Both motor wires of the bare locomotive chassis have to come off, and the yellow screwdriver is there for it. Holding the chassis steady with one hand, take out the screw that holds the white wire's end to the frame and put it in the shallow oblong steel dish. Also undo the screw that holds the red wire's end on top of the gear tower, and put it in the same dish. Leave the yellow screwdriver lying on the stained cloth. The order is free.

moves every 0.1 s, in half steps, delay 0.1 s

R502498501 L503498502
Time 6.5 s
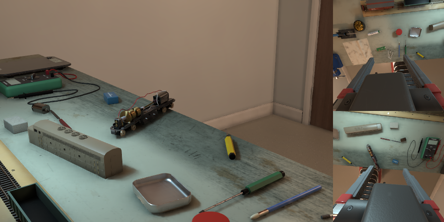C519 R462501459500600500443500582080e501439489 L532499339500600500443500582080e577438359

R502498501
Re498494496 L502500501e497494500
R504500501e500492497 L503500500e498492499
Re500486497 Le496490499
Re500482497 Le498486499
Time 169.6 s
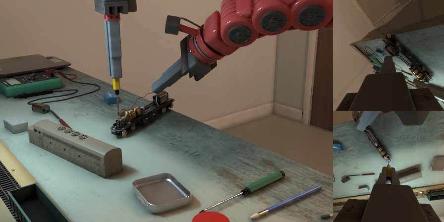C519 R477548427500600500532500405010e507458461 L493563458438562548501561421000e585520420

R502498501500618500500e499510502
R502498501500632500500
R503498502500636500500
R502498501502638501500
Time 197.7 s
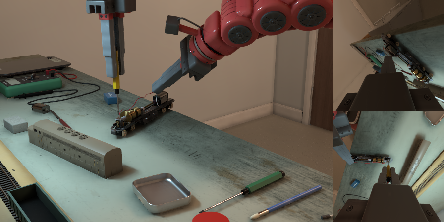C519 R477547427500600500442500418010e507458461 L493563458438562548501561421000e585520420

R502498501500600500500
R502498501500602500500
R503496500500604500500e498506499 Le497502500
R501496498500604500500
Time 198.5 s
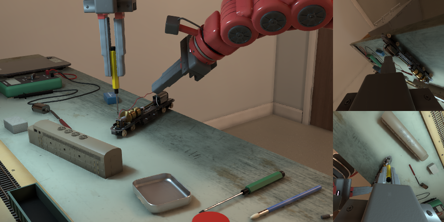C519 R477547427500600500402500519010e507458461 L493563458438562548501561421000e585520420

R503498500500594500500
R500498500500590500500e498504496 Le497500500
R500496500500584500500
R500496500500578500500
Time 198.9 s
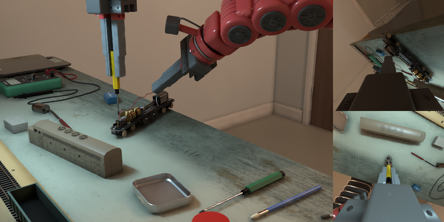C519 R477547427500600500425500566010e507457461 L493563458438562548501561421000e585520420

R502498501500572500500
R503498500500564500500
R503498500500556500500
R501496498500546500500e500506497 Le497500500
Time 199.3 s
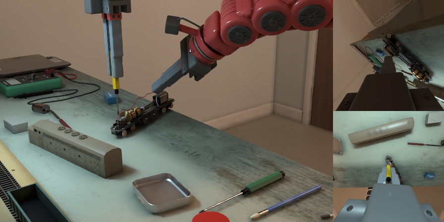C519 R477547427500600500456500590010e507457461 L493563458438562548501561421000e585520420

R500496500500538500500
R500498500500528500500
R502498501500520500500
hold
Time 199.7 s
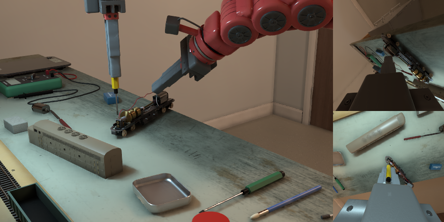C519 R477547427500600500476500597010e507458461 L493563458438562548501561421000e585520420

hold
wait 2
R503500500
R503504500
hold
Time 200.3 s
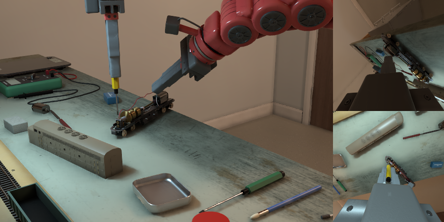C519 R477547427500600500479500598010e507458461 L493563458438562548501561421000e585520420

R502504501
hold
hold
R503500500
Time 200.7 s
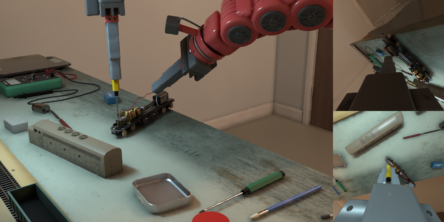C519 R477548427501600500479500598010e507458461 L493563458438562548501561421000e585520420

hold
hold
hold
hold
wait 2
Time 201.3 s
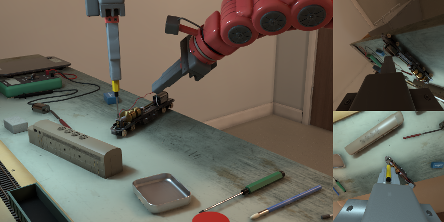C519 R477548427500600500479500598010e507458461 L493563458438562548501561421000e585520420

R503500500500476500500
R503500500500450500500
R503500500500430500500
R503500500500422500500
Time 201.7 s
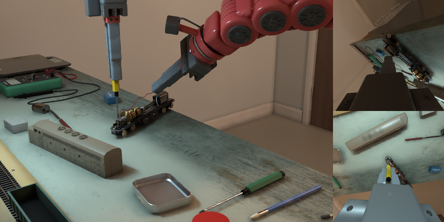C519 R477548427500600500464500593010e507458461 L493563458438562548501561421000e585520420

R503500500500420500500
R503500500500420500500
R503500500500420500500
R503500500500420500500
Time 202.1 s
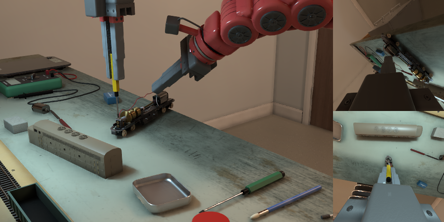C519 R477548427500600500424500565010e507459461 L493563458438562548501561421000e585520420

R503500500500420500500
R503500500500424500500
R503500500500446500500
R503500500500470500500
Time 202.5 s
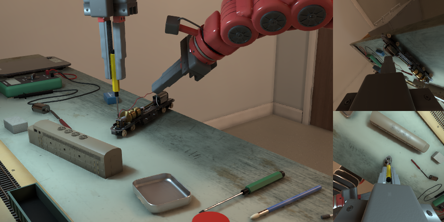C519 R477548427500600501404500529010e507459460 L493563458438562548501561421000e585520420

hold
hold
hold
hold
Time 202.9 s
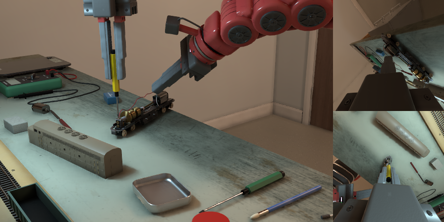C519 R477548427500600501403500524010e507459460 L493563458438562548501561421000e585520420

R502500501498476499500
R502500501498450499500
R502500501498430499500
R504500501499424502500
R504500501499422502500
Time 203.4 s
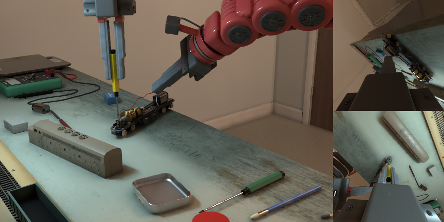C519 R477548427500600500400500497010e507459461 L493563458438562548501561421000e585520420

R503500500500420500500
R503500500500420500500
R503500500500420500500
R503500500500420500500
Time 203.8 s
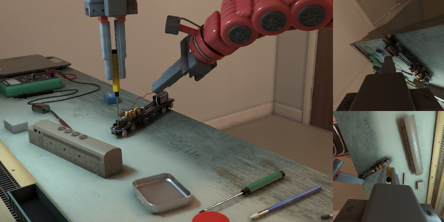C519 R477548427500600500409500459010e507459461 L493563458438562548501561421000e585520420

R504500501500424500500
R503500500500446500500
R503500500500470500500
hold
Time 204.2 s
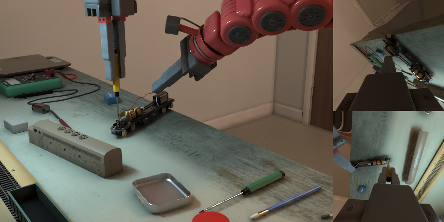C519 R477548427500600500435500424010e507459461 L493563458438562548501561421000e585520420

hold
hold
hold
hold
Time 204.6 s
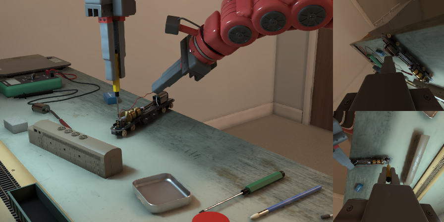C519 R477548427500600500437500422010e507459461 L493563458438562548501561421000e585520420

R502500501500476500500
R503500502500452500500
R503500502500432500500
R502500501500424500500
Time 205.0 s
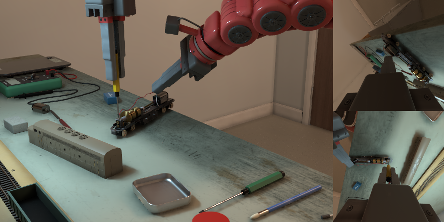C519 R477548427500600500446500416010e507459461 L493563458438562548501561421000e585520420

R502500501500422500500
R502500501500420500500
R502500501500420500500
R502500501500420500500
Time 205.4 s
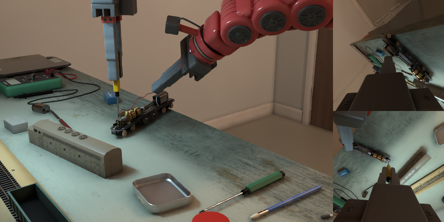C519 R477548427500600500486500401010e507459461 L493563458438562548501561421000e585520420

R502500501500420500500
R503500500502424501500
R503500500502446501500
hold
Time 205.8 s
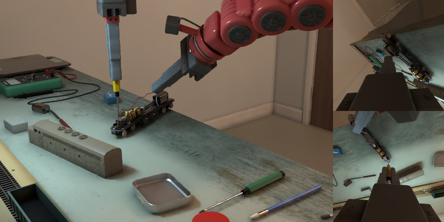C519 R477548427500600500530499405010e507459461 L493563458438562548501561421000e585520420

hold
hold
R502500501500500500500
hold
